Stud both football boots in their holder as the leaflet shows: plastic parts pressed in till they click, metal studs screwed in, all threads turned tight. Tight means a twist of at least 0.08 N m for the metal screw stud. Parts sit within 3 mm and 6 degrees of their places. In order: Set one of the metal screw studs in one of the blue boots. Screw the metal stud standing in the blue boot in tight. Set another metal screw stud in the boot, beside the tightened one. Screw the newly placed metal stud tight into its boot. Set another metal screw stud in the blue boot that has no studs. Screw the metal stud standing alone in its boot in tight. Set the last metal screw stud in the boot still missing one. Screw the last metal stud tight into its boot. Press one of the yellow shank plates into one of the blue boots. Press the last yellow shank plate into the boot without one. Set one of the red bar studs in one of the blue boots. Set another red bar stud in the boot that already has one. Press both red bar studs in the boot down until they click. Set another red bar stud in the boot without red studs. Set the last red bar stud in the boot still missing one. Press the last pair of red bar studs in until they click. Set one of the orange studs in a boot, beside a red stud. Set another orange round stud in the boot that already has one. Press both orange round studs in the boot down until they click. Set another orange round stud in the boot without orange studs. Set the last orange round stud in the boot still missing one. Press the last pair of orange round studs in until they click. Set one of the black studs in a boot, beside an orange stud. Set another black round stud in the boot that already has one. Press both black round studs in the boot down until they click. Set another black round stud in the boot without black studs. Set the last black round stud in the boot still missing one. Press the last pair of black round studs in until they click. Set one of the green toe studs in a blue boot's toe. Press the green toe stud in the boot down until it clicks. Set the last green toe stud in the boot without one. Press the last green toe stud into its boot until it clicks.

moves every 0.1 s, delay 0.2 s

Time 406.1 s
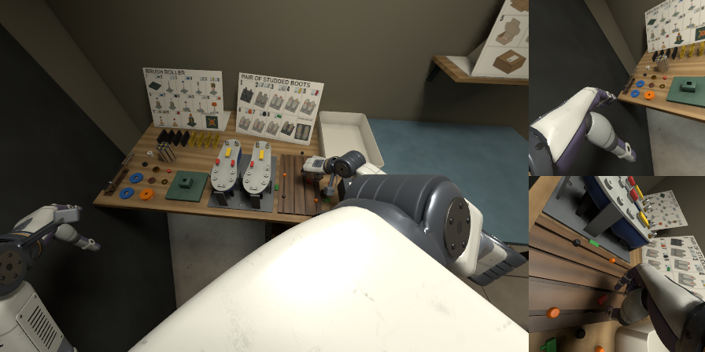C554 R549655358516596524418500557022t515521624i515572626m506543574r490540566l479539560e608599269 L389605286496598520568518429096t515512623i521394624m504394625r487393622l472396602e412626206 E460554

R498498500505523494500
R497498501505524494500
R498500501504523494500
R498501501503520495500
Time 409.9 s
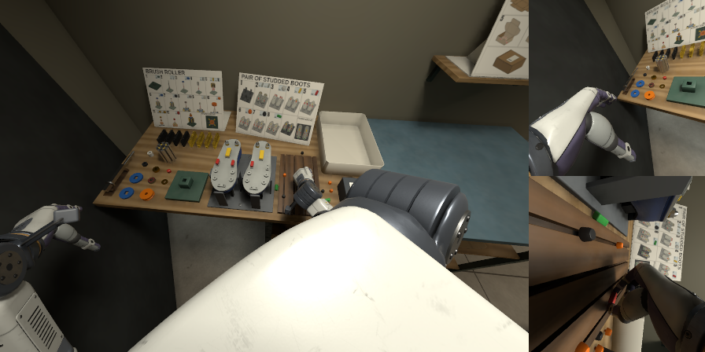C554 R548663357561571535450500586011t515528624i515563625m506544571r490540563l479539557e576625251 L389605286496598520568518429096t515512623i521394624m504394625r487393622l472396602e412626206 E460554

Rm500500497r500500497l500500498
hold
R500499500m500500497r500501498l500501498
R499493500
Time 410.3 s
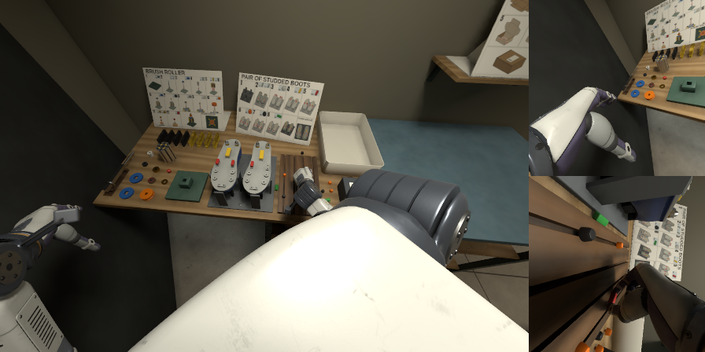C554 R548663357561571535450500586011t515528624i515563626m506544567r490540559l479539553e576625251 L389605286496598520568518429096t515512623i521394624m504394625r487393622l472396602e412626206 E460554

R498487500m500500497r499501498
R495484501497502505500
R492483502494505510500m500501498r500501499l500501499
R487481502492507516500
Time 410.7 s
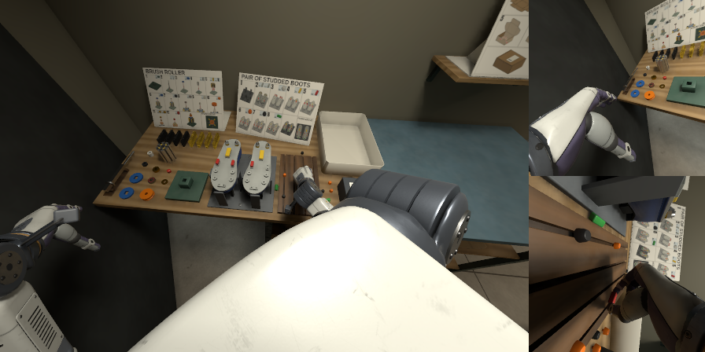C554 R548661357561571535450500586011t515528624i515564626m506544564r490541557l479540552e577625251 L389605286496598520568518429096t515512623i521394624m504394625r487393622l472396602e412626206 E460554

R481478502490509520500
R475475502488511526500t502515496r499502499
R469472503487513530500e481512532
R466472503488514533500e483510532
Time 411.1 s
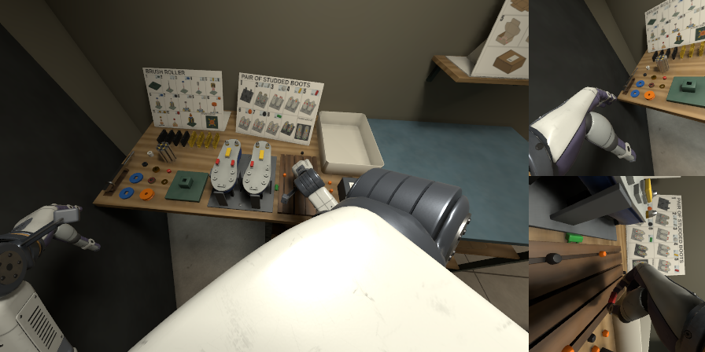C554 R543654357549584524457500590011t515528624i515564626m506545562r490542556l478541551e574627257 L389605286496598520568518429096t515512623i521394624m504394625r487393622l472396602e412626206 E460554

R466473503489514535500e487507528
R466476502490514536500e487505518
R466477501492514536500e491503510
R466479500494514536500e494502499
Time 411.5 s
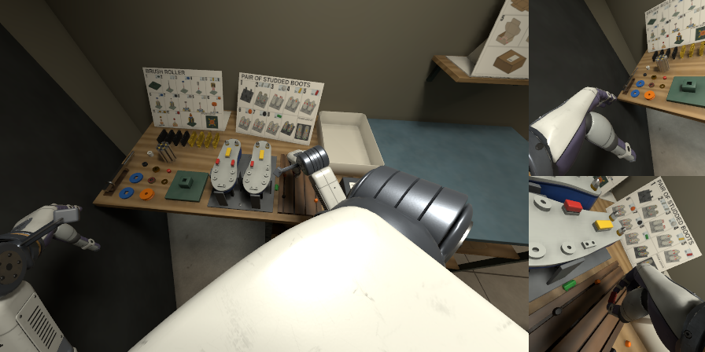C554 R529644358510599503474499597011t515528624i515563626m506545562r490543556l478541551e567631268 L389605286496598520568518429096t515512623i521394624m504394625r487393622l472396602e412626206 E460554

R467482500496514537500e500500490
R469486500498515537500e506498480
R472491499499514536500e509496474
R478496498501512530500e509496473
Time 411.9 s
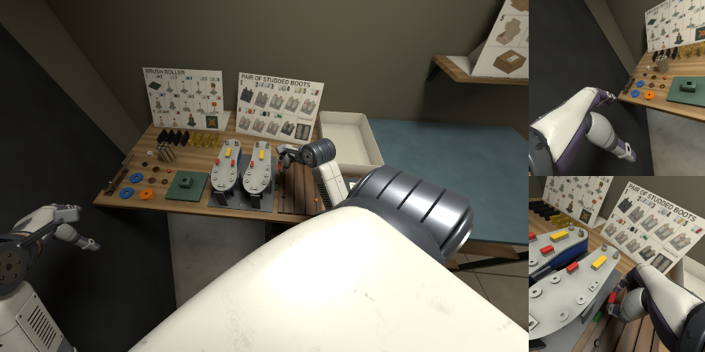C554 R513636358462593498493499600011t515528624i515563626m506545562r490543556l478541551e564632269 L389605286496598520568518429096t515512623i521394624m504394625r487393622l472396602e412626206 E460554

R486501498501509522500e507495476
R494502499501505512500e504497485
hold
R500501501501500501500
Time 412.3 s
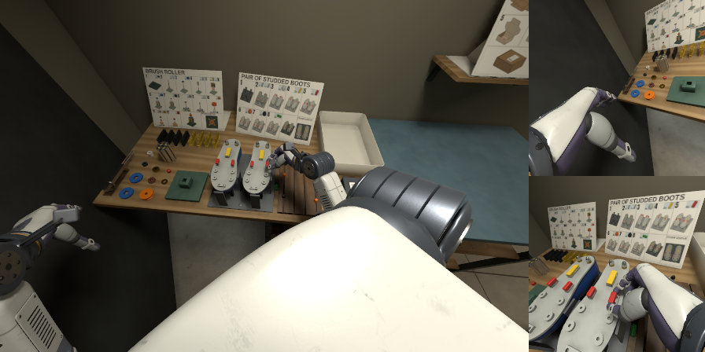C554 R503632358429570507510500599011t515528624i515563626m506545562r490543556l478541551e567630260 L389605286496598520568518429096t515512623i521394624m504394625r487393622l472396602e412626207 E460554

hold
hold
hold
hold
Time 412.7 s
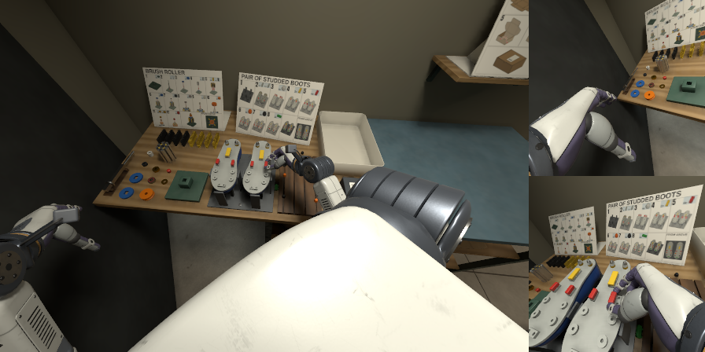C554 R503633358426567509511499599011t515528624i515563626m506545562r490543556l478541551e568630258 L389605286496598520568518429096t515512623i521394624m504394625r487393622l472396602e412626206 E460554

hold
R501501501
R502503502500501501500e505498499
R504504503501501502500e507497498
R504505502501501502500e507497498
R503505502e508497499
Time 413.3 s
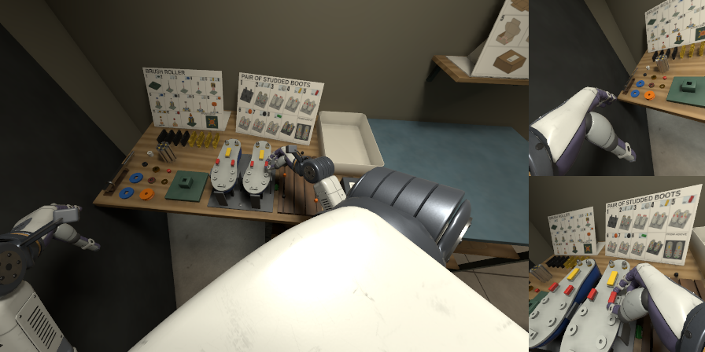C554 R503634359425566510512499599011t515528624i515563626m506545562r490543556l478541551e569629258 L389605286496598520568518429096t515512623i521394624m504394625r487393622l472396602e412626206 E460554

R501505501500501500500t500515496e509496501
R500503500e507497501
R499502500
hold
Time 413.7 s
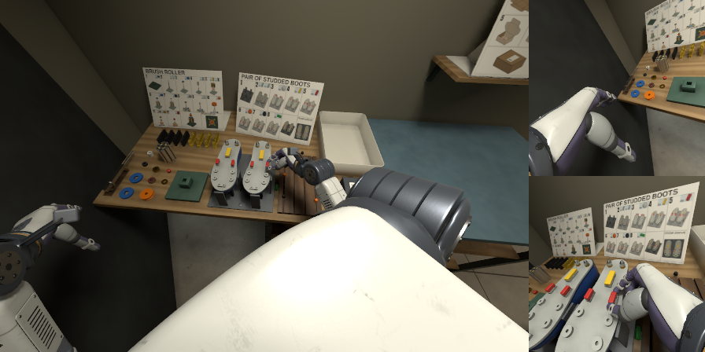C554 R504635359425565511513499599011t515528624i515563626m506545562r490543556l478541551e572628258 L389605286496598520568518429096t515512623i521394624m504394625r487393622l472396602e412626207 E460554

R500501501
R501502501
R501502500
hold
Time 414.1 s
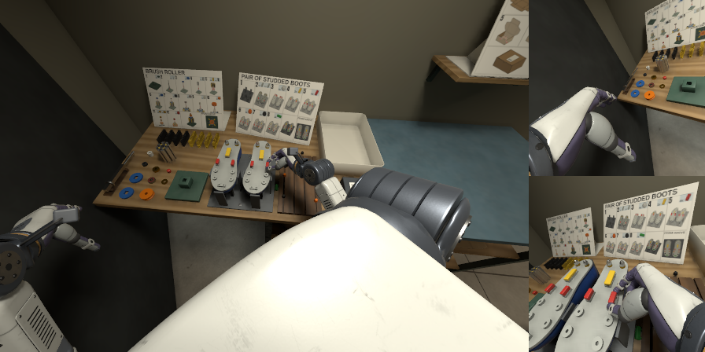C554 R504635360425565511513499599011t515528624i515563626m506545562r490543556l478541551e572628258 L389605286496598520568518429096t515512623i521394624m504394625r487393622l472396602e412626207 E460554

R499501499e506497501
R499502499
R499503500
hold
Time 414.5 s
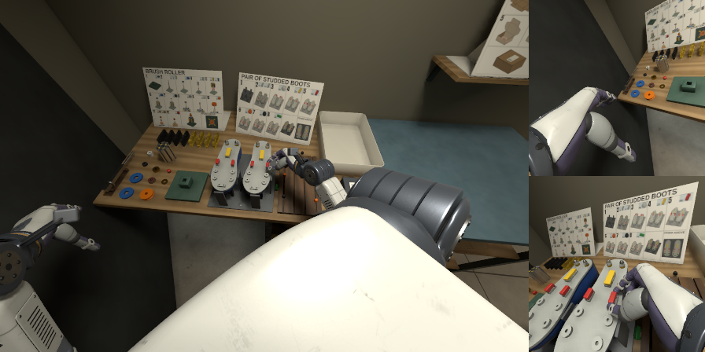C554 R504635359425565511513498599011t515528624i515563626m506545562r490543556l478541551e574627258 L389605286496598520568518429096t515512623i521394624m504394625r487393622l472396602e412626206 E460554

hold
hold
R499501500
R500499500
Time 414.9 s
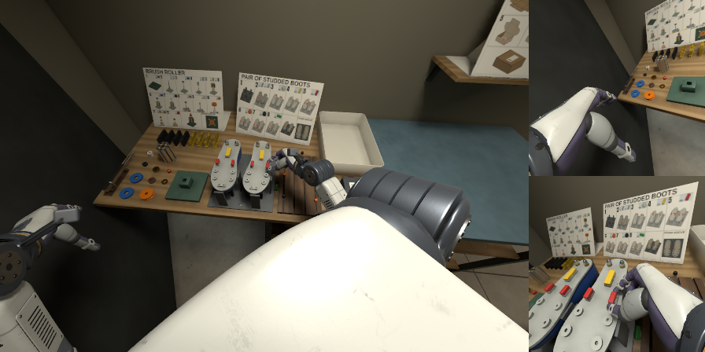C554 R504636360425565511513498599011t515528624i515563626m506545562r490543556l478541551e574627259 L389605286496598520568518429096t515512623i521394624m504394625r487393622l472396602e412626207 E460554

hold
hold
hold
R499500500500500501500
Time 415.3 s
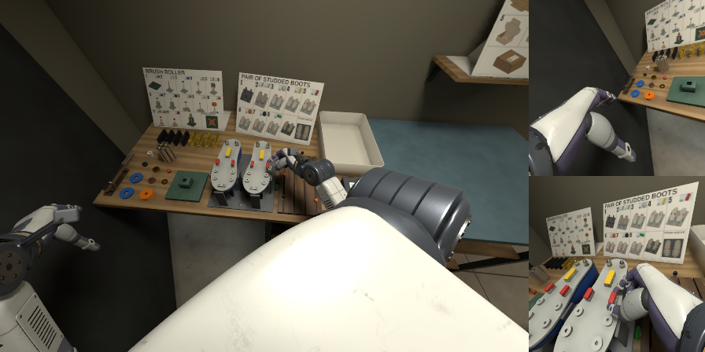C554 R504635359425565511513499599011t515528624i515563626m506545562r490543556l478541551e574627259 L389605286496598520568518429096t515512623i521394624m504394625r487393622l472396602e412626206 E460554

R499499501500500503500
R500500501500501503500
R500502500
R500503499
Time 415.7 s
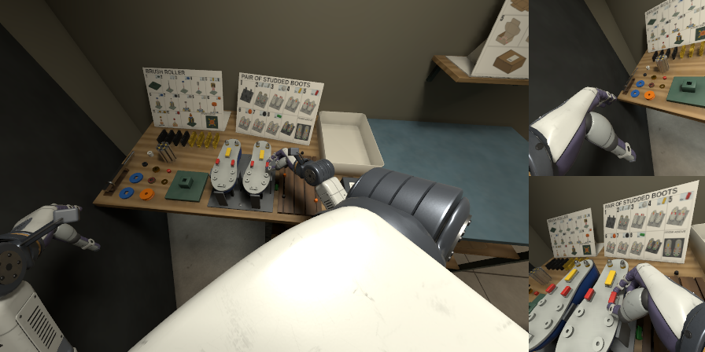C554 R504635360423563511513499599011t514528624i515563626m506545562r490543556l478541551e574627259 L389605286496598520568518429096t515512623i521394624m504394625r487393622l472396602e412626206 E460554

R499502500
hold
R499502501
R500502501
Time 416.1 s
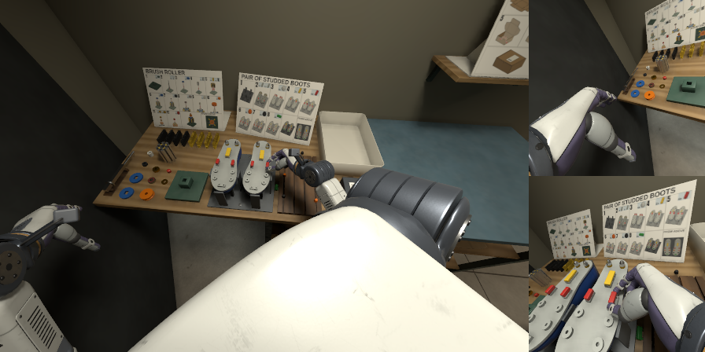C554 R504635360423563512514499599011t515528624i515564626m506545562r490543556l478541551e574627258 L389605286496598520568518429096t515512623i521394624m504394625r487393622l472396602e412626207 E460554

R501502500
R501502499500500500500
R500502498
R498503499
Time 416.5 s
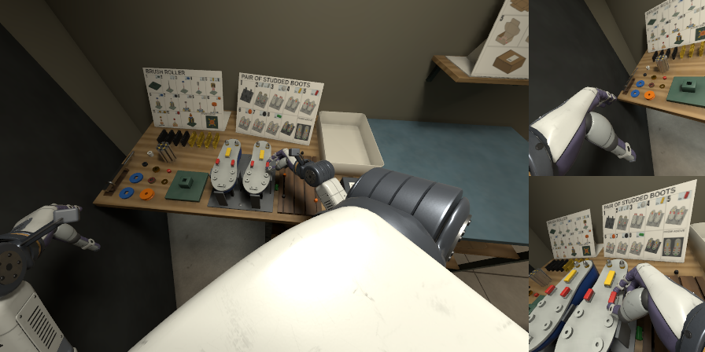C554 R504636360423563512514499599011t515528624i515564626m506545562r490543556l478541551e574627258 L389605286496598520568518429096t515512623i521394624m504394625r487393622l472396602e412626207 E460554

R498503500
R499503501
hold
hold
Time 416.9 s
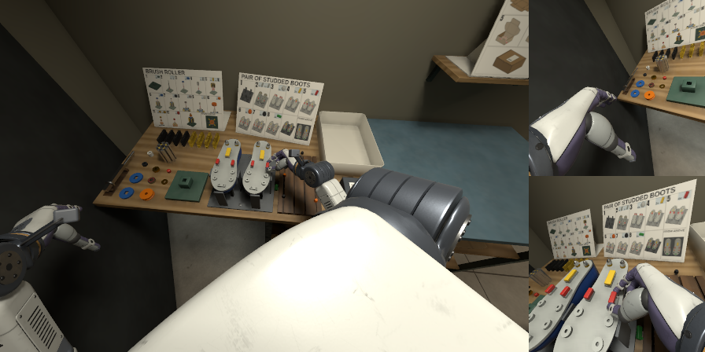C554 R504636360423563512514499599011t515528624i515564626m506545562r490543556l478541551e574627258 L389605286496598520568518429096t515512623i521394624m504394625r487393622l472396602e412626207 E460554

R499501500
R499500500
hold
hold
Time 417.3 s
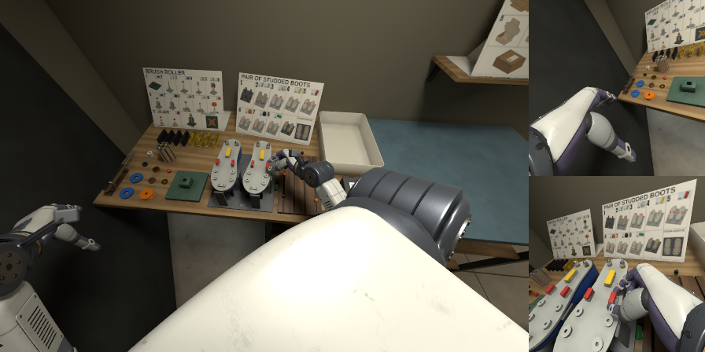C554 R504636359423563512514499599011t515528624i515564626m506545562r490543556l478541551e574627257 L389605286496598520568518429096t515512623i521394624m504394625r487393622l472396602e412626207 E460554

hold
R501500500500500502500
R503500500500501504500
R503502500500501504500
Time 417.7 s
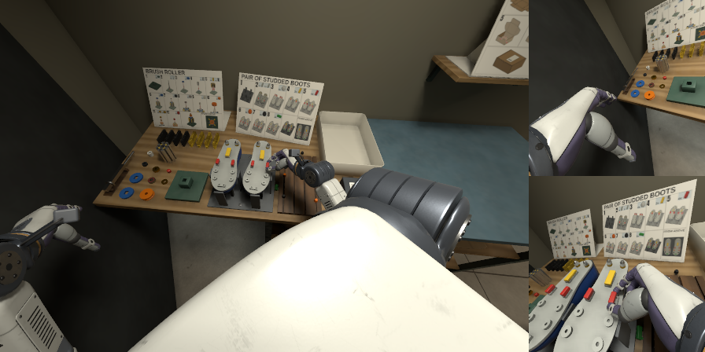C554 R504636359423563512514499599011t515528624i515564626m506545562r490543556l478541551e574627258 L389605286496598520568518429096t515512623i521394624m504394625r487393622l472396602e412626207 E460554

R502503500
R500503500
hold
hold
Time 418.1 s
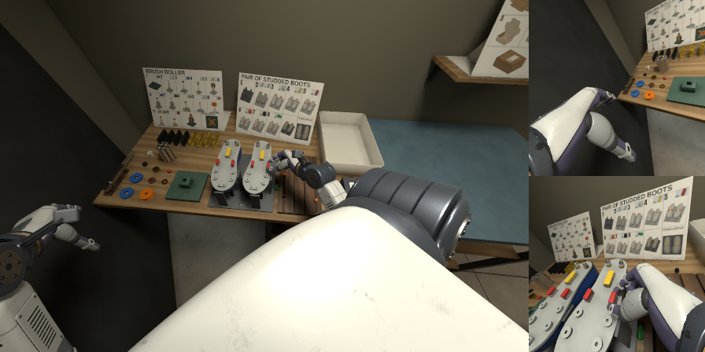C554 R505636360420559513515499599011t514528624i515564626m506545562r490543556l478541551e575627256 L389605286496598520568518429096t515512623i521394624m504394625r487393622l472396602e412626207 E460554

R500502501
R501502500
hold
R500502499
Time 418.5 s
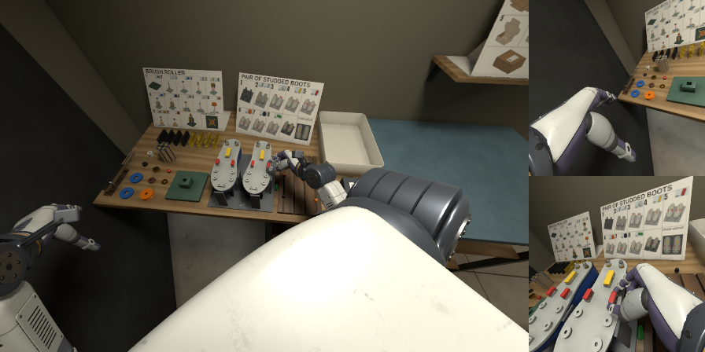C554 R505636360420559513515499599011t515528624i515563626m506545562r490543556l478541551e575627256 L389605286496598520568518429096t515512623i521394624m504394625r487393622l472396602e412626207 E460554

R499502499
R498503499
R498503500
R499503500
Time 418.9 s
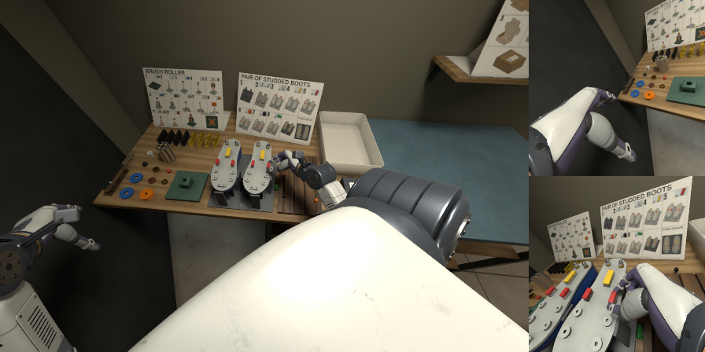C554 R505636359420559513515499599011t515528624i515564626m506545562r490543556l478541551e575626256 L389605286496598520568518429096t515512623i521394624m504394625r487393622l472396602e412626206 E460554

hold
hold
R499501501
R499499501
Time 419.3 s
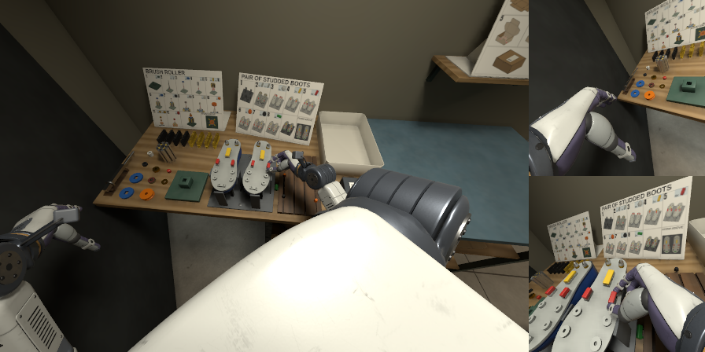C554 R505637359420559513515499599011t515528624i515563626m506545562r490543556l478541551e575626256 L389605286496598520568518429096t515512623i521394624m504394625r487393622l472396602e412626207 E460554

Rt502515496
R499500500
hold
hold
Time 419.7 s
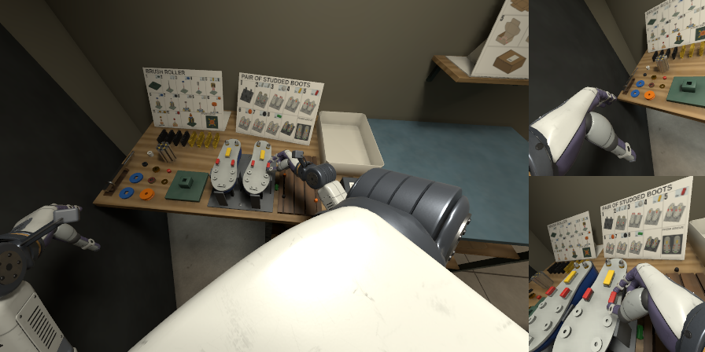C554 R505636359420559513515499599011t515528624i515563626m506545562r490543556l478541551e575626256 L389605286496598520568518429096t515512623i521394624m504394625r487393622l472396602e412626206 E460554

hold
R500499500500501501500
R500500500500501502500
R500502500
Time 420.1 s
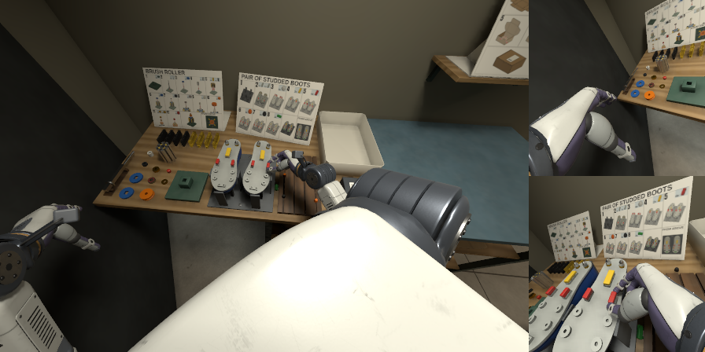C554 R505636359420559513515499599011t515528624i515563626m506545562r490543556l478541551e575626256 L389605286496598520568518429096t515512623i521394624m504394625r487393622l472396602e412626206 E460554

R500504501
R499505501
R499505500
R499500500
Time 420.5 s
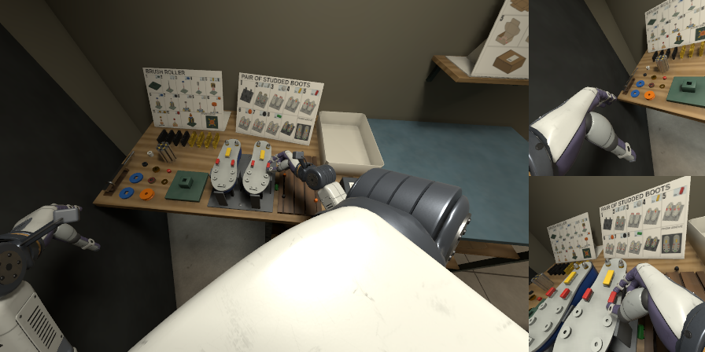C554 R505637360419558513516499599011t516528625i515563626m506545562r490543556l478541551e575626255 L389605286496598520568518429096t515512623i521394624m504394625r487393622l472396602e412626207 E460554

Rt499515496
hold
hold
hold
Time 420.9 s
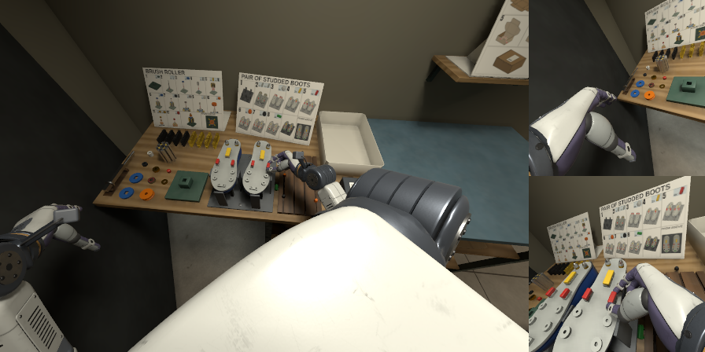C554 R505637359420558513516500599011t516528624i515563626m506545562r490543556l478541551e575626255 L389605286496598520568518429096t515512623i521394624m504394625r487393622l472396602e412626206 E460554

hold
R499499501
R499498500
hold
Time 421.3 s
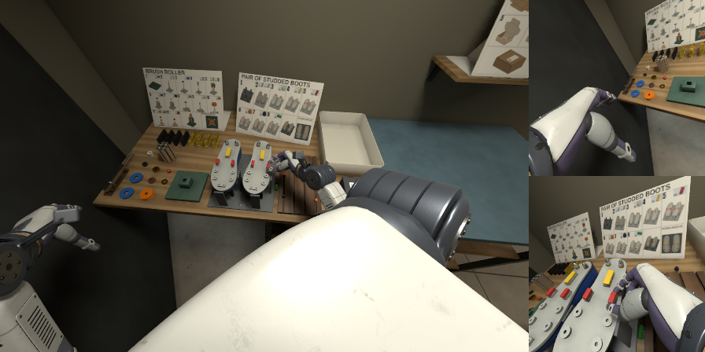C554 R505637359420558513516500599011t516528624i515563626m506545562r490543556l478541551e575626255 L389605286496598520568518429096t515512623i521394624m504394625r487393622l472396602e412626207 E460554

hold
hold
R500499500500500496500e504499506
R500498500500500492500e504500509
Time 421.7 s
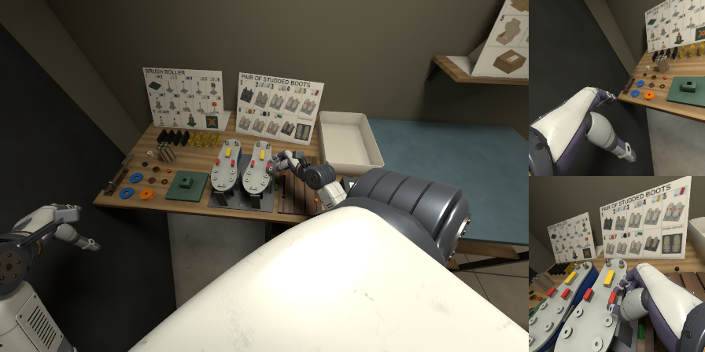C554 R505636359420558513516500599011t515528624i515563626m506545562r490543556l478541551e575627255 L389605286496598520568518429096t515512623i521394624m504394625r487393622l472396602e412626206 E460554

R499497501500500489500
R499497500499500489500
R499497500499499489500
R499497500499499491500
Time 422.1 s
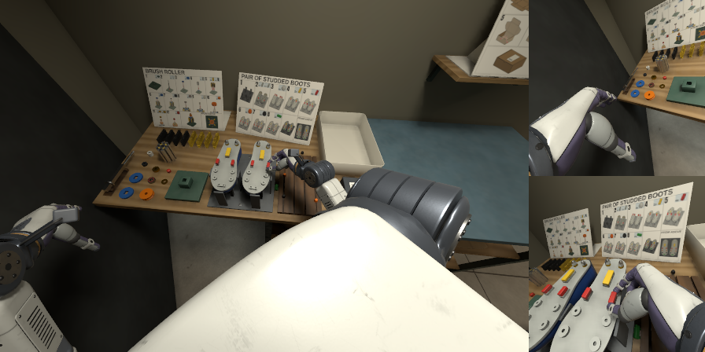C554 R505636359426566513516498599011t515528624i515563626m506545562r490543556l478541551e575627258 L389605286496598520568518429096t515512623i521394624m504394625r487393622l472396602e412626207 E460554

R500498500500500494500
hold
hold
hold
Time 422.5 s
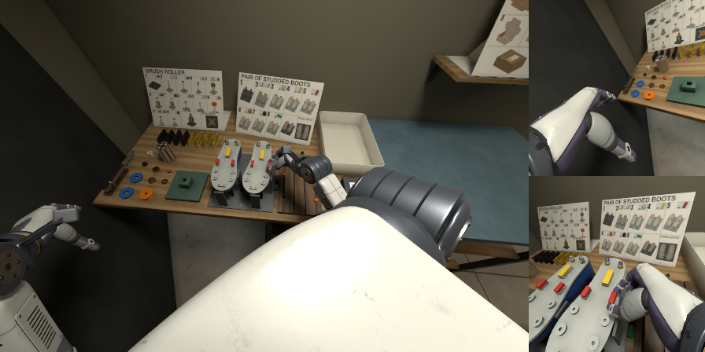C554 R505635359434574512515497599011t515528624i515563626m506545562r490543556l478541551e574628261 L389605286496598520568518429096t515512623i521394624m504394625r487393622l472396602e412626207 E460554

hold
R499501500
R499503500
R499505499499499500500
R499504499
R499502500
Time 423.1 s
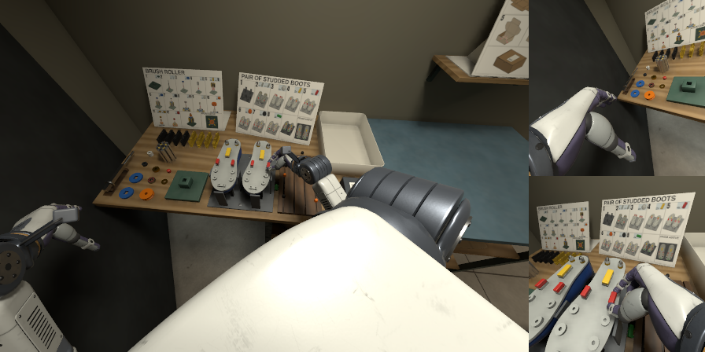C554 R505635359434574512515497599011t515528624i515563626m506545562r490543556l478541551e574628261 L389605286496598520568518429096t515512623i521394624m504394625r487393622l472396602e412626207 E460554

hold
R501501501
hold
R501502500
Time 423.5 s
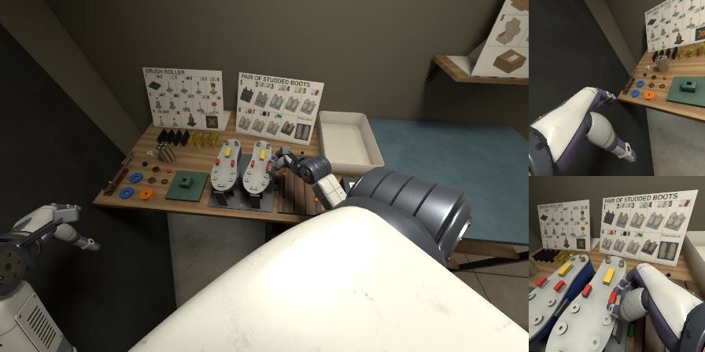C554 R504636359433574511514498599011t515528624i515563626m506545562r490543556l478541551e574628262 L389605286496598520568518429096t515512623i521394624m504394625r487393622l472396602e412626207 E460554

R500502499
R499502499
hold
R498503500
